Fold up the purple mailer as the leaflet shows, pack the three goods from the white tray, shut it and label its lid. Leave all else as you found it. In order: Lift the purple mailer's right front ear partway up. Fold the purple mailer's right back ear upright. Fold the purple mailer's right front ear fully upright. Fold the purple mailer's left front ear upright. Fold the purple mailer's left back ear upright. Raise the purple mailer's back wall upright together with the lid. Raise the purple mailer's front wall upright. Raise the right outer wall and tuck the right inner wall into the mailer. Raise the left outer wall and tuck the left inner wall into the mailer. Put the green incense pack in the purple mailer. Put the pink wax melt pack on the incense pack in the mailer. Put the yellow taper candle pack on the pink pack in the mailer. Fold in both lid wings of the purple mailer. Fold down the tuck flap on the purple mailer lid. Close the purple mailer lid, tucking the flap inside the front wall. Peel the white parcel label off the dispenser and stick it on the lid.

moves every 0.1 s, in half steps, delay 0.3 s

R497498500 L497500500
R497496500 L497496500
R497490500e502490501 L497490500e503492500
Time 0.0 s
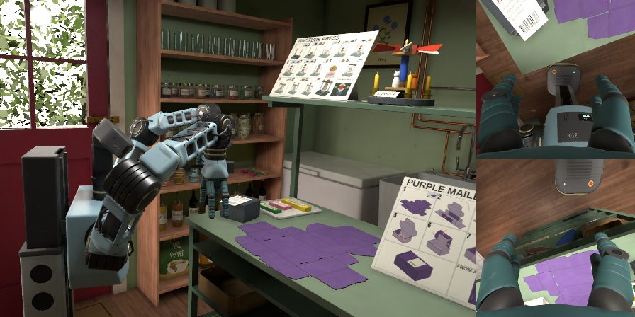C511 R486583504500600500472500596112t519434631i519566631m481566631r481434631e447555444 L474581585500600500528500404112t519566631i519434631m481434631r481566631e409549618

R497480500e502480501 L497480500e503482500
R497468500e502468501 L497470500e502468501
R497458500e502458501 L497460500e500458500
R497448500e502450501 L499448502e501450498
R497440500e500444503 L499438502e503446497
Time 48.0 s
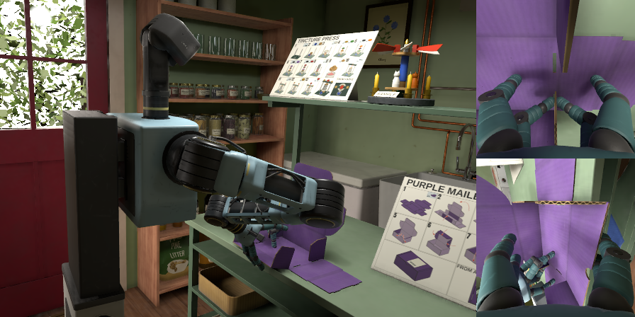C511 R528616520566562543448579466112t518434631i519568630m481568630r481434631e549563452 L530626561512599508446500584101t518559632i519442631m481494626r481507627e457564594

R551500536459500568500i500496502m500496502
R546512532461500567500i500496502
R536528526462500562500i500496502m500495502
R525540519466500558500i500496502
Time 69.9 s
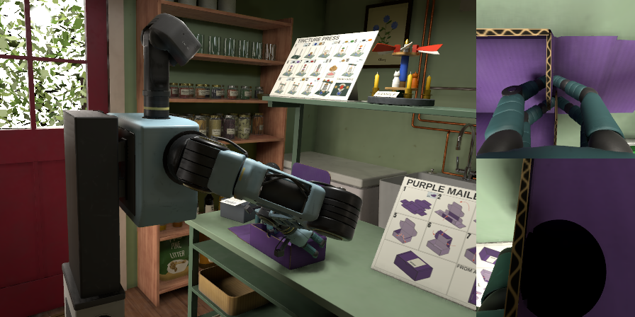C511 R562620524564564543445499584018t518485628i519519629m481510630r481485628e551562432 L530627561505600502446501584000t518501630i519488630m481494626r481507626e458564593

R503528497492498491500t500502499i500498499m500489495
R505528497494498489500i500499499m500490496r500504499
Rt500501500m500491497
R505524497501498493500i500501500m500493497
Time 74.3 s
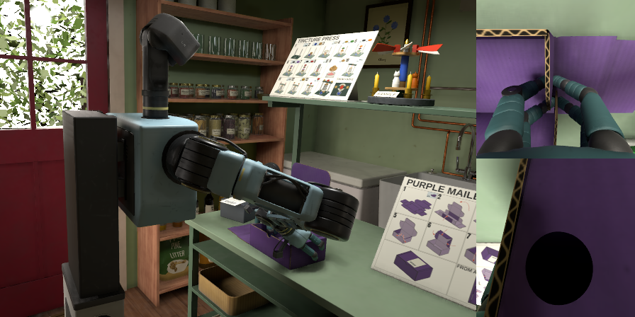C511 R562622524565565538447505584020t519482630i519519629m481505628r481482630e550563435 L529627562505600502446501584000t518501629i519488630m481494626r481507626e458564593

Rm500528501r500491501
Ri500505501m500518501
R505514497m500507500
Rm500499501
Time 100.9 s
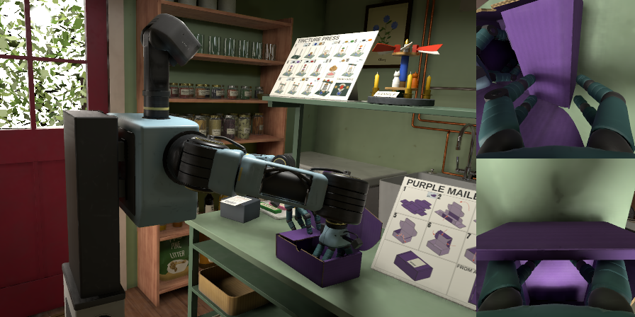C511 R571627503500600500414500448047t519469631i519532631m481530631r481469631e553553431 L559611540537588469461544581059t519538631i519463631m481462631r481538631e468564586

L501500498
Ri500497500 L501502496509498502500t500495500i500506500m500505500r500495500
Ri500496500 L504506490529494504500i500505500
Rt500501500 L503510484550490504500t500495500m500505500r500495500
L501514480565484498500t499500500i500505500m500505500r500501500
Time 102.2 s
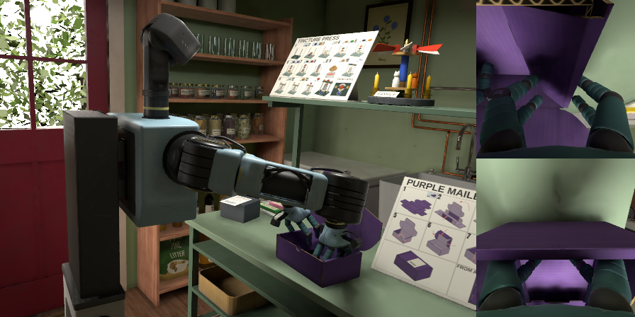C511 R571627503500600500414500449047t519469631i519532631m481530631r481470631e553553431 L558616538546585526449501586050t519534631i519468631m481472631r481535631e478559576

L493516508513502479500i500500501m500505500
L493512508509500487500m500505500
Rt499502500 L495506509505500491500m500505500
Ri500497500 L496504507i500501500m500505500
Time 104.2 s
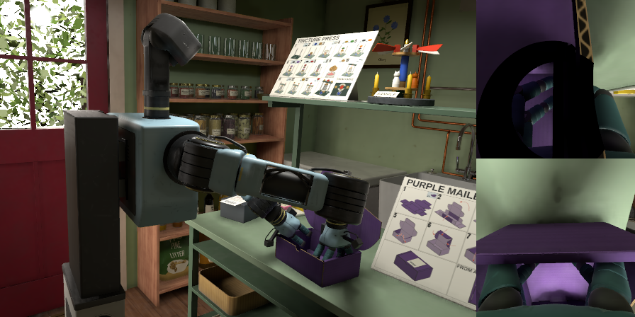C511 R571627503500600501414500449044t518471631i519530631m481530631r481469631e553553431 L557620541566564539448501586005t519515628i519493626m481495628r481515628e476563577

Rt500499500 L498526506t500500501i500502499m500511495r500496498
Rm500501500 L498526506i500502499m500510495
Rr500501499 Li500500501m500510496r500496499
Ri500505501m500502500 Lt500500499i500499501m500509496r500496499
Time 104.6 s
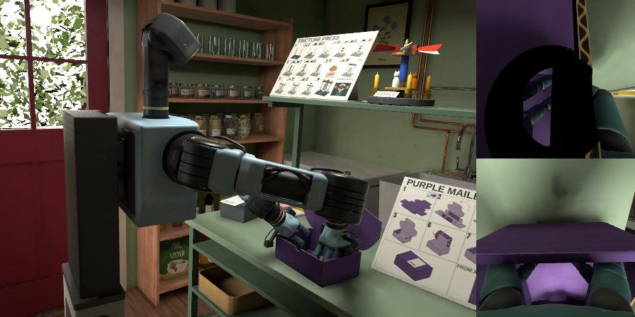C511 R571627503500600501414500449044t519469631i519530631m481529631r481469632e553553431 L557620541567564538449502586011t519516628i519488628m481494629r481515628e475563578

Rr500502499 L498522509
Rr500501500 Li500499500r500496499
Rm500502501 Lt500499500
Rr500499500
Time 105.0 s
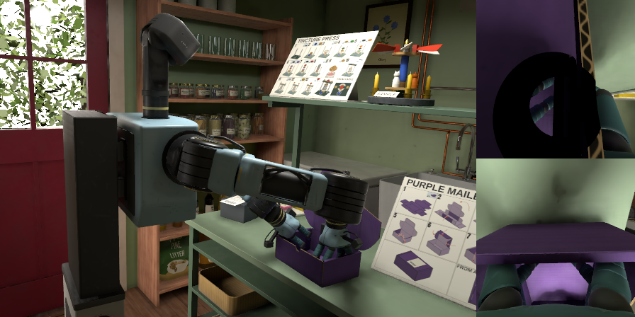C511 R571627503500600500414500449044t519469631i519530631m481530631r481469631e553553431 L556621541566565538449503586011t519517629i519489627m481495629r481516628e475564578

Rt499500500i500506501m500503501 Lm500505498r500498499
Lt500500499m500501500r500499500
Lt500502500i500499500m500498500r500502500
Lt500504500i500496500m500496500r500504500
Rm500503501 Lt500509501i500489501m500488500r500509501
Ri500506501 Lt500509502i500485503m500475501r500512502
Rt500500501 Lt500508502i500486503m500479502
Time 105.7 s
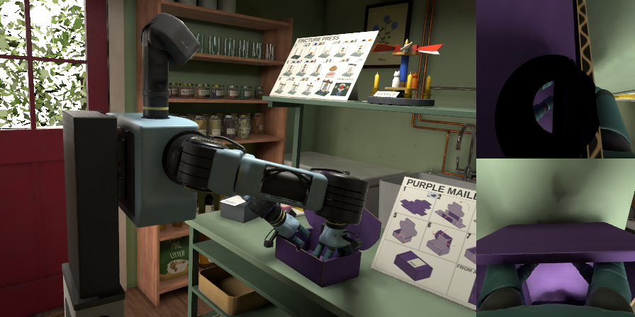C511 R571627503500600500414500449044t518469631i519530631m481530631r481469631e553553431 L556622541565566537448503586013t519518628i519488628m481493629r481517628e475564578

Rm500504501 Li500490502
Ri500507501 Lt500503501i500494501r500503501
Lr500502501
L499520507
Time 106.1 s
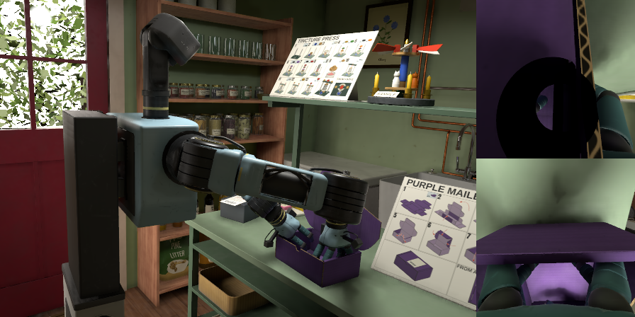C511 R571627503500600500414500449045t518469631i519530631m481530631r481469631e553553431 L556622541564567537448503585032t519526630i519478629m481479630r481525630e475564578

L498522509t500501500
L498524509
L499526510
Rt501499500 L499526510
hold
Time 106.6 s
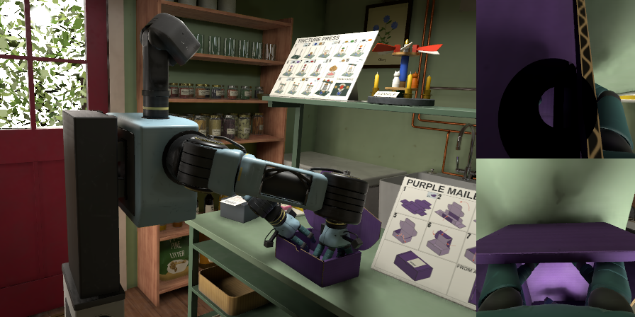C511 R571627503500600500414501449045t518470631i519531631m481530631r481469631e553553431 L556622541564567537448503585043t519530631i519470631m481470631r481531631e475564578

Rm500504501
hold
hold
L499516510509502487500
L499504510511502488500
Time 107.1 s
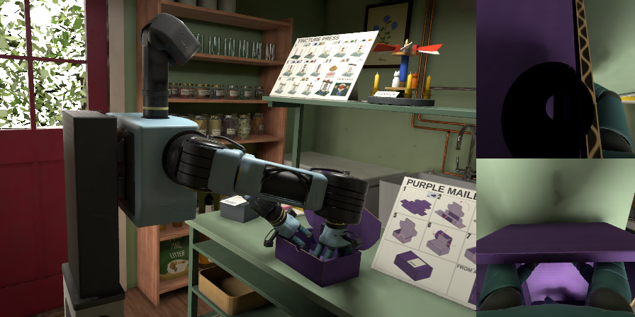C511 R571627503500600500414500449045t519469631i519531631m481530631r481469631e553553431 L556622541564568536448503586044t519530631i519470631m481470631r481531631e475564578

L501492508509502492500
Rt500499500i500505501 L500480506506502500500
Rm500504501 L496470502497502513500e503474508
L491460495485502527500e504466511
Ri500504502 L487450491472500547500e508458509
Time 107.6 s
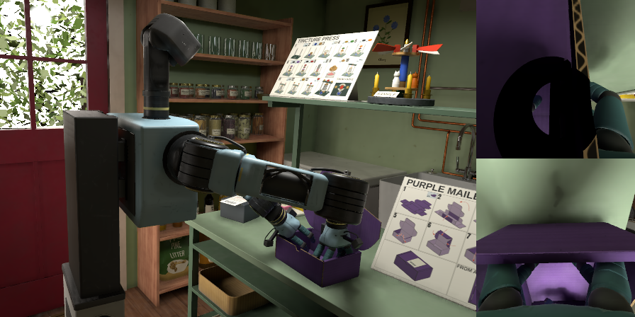C511 R572627503500600500414500449045t519470631i519531631m481531631r481469631e553553431 L556621541563567538448501585044t519530631i519470631m481470631r481531631e475564578

Rt499498501 L485446490464500559500
L488458489469502550500
L494476492481502528500
Ri500504501 L497492495
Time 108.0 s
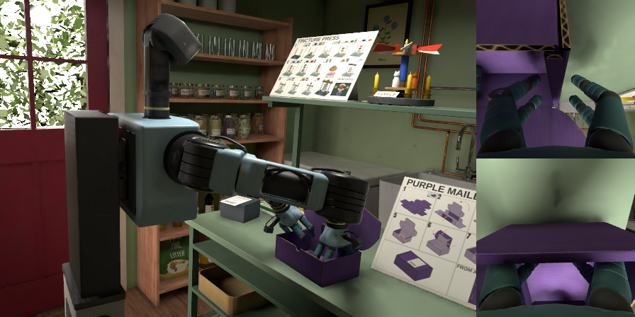C511 R572627503500600500414500449045t519470631i519531631m481531631r481469631e553553431 L554615541550581531448499585044t519530631i519470631m481470631r481531631e476559579

Rm500503501
hold
hold
R497458497e502478491 L476472497485498527500
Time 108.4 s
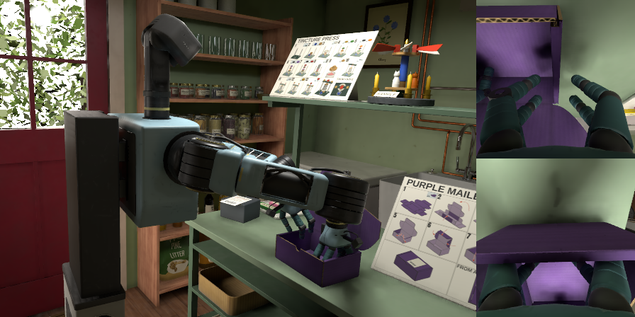C511 R572627503500600499414500449045t518470631i519531632m481531631r481469631e553553431 L553611540535591521449500586044t519530631i519470631m481470631r481531631e477555579

R493406496501506498500t500498500e505456485 L446446495471496549500
R478368494501530498500t500499500i500501500m500500499e504444477 L404432509469498550500
R454372489500558500500t500501500i500497499m500498499e501452472 L370442527477500536500
R437404485500580500500m500497499e498466469 L349460552486500522500
R428438485500592500500i500497499 L344476566491500516500
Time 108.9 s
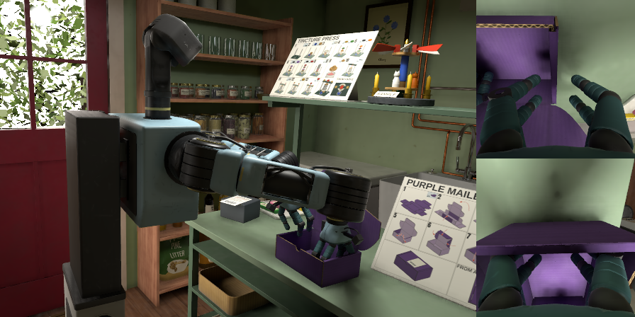C511 R572622503500600500414500449049t518468632i519534632m481533632r481469631e553550430 L550608539524596515448499585044t519530631i519470631m481470631r481531631e477554580

R428464482499598502500 L345488575493500515500
R429478481499600502500 L351494574493500515500
R429484481499600502500 L371496563494500513500
R428484480499600502500 L397496548496500510500
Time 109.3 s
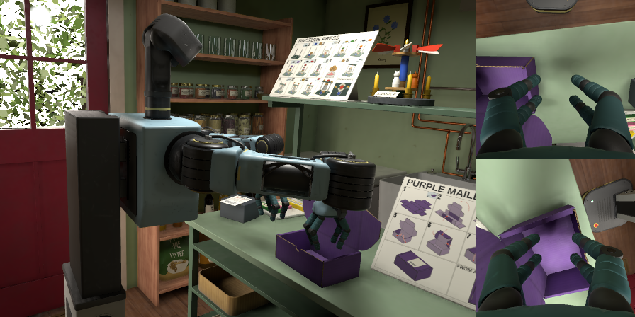C511 R565605501501600501402501479047t518469632i519532632m481532631r481469631e553544424 L530600544509599505448500585044t519530631i519470631m481470631r481531631e464552592

R429486481502600501500e496496489 L435498529
R431486482502596501500e498492487
R441488483502582501500 L489500504499500504500
R454492486499564502500
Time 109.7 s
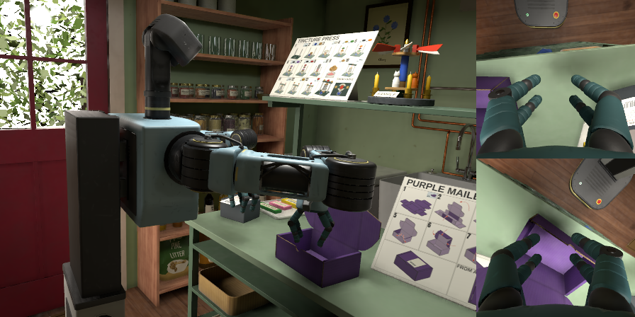C511 R551601498501600500410501543045t518469632i519531631m481531631r481469631e552543421 L505599557502600501448501585044t519530631i519470631m481470631r481531631e444552603

R471496491499540502500
L498500499
hold
hold
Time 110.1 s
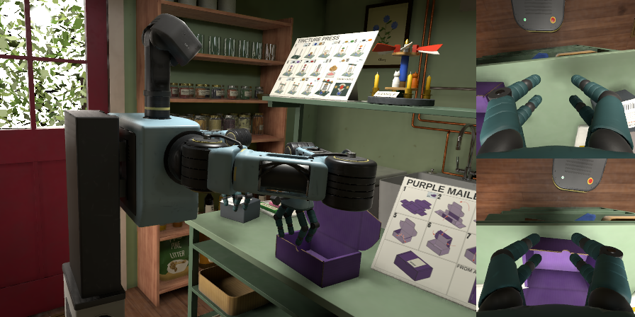C511 R541599495501600501441500581045t518469632i519531631m481531631r481469631e552542419 L501598558500600500448500585044t519530631i519470631m481470631r481531631e440552604

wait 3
R497498497 L497500500
L496498499
hold
R497500497 L497498500
hold
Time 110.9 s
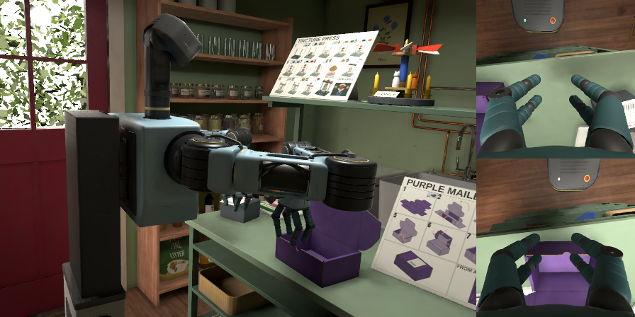C511 R540598494500600500448500586045t518469632i519531631m481531631r481469631e552542419 L501599558500600500448500585044t519530631i519470631m481470631r481531631e440552604

hold
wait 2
B499502496
B497505488
B495509479
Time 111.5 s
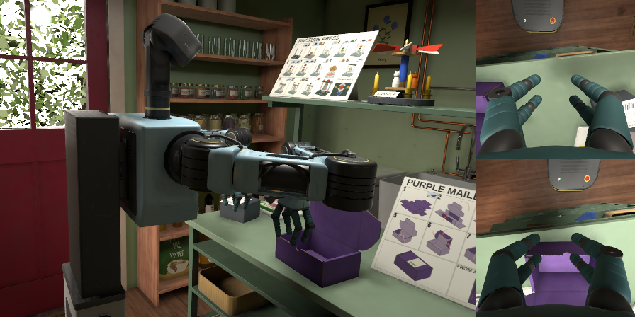C511 R539598494500600500448500586045t518469632i519531631m481531631r481469631e552542419 L501598559500600500448500585044t519530631i519470631m481470631r481531631e440552604

B493513471
B492517463
B490520455
L497500500 B489523448
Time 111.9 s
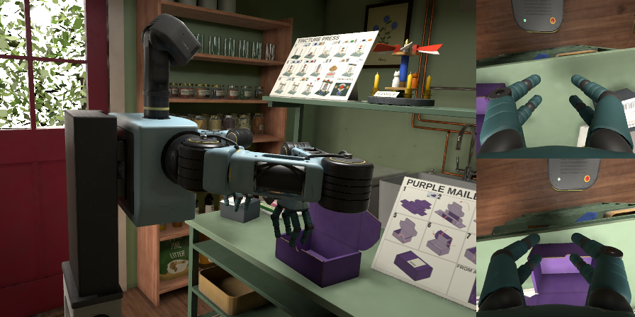C511 R538599492500600500451500587045t518469632i519531631m481531631r481469631e548542416 L502598558500600500451500587044t519530631i519470631m481470631r481531631e442552605

B488526441
B487529435
B485531429
B485533425
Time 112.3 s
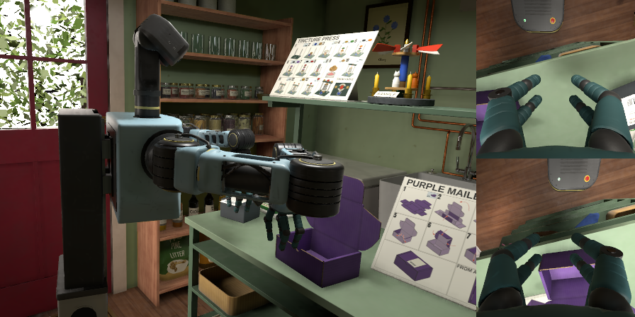C511 R533598486500600500461500592045t518469632i519531631m481531631r481469631e532542408 L503598555500600500460500592044t519530631i519470631m481470631r481531631e450552609

B484535421
B484537419
B483537416
B483538415
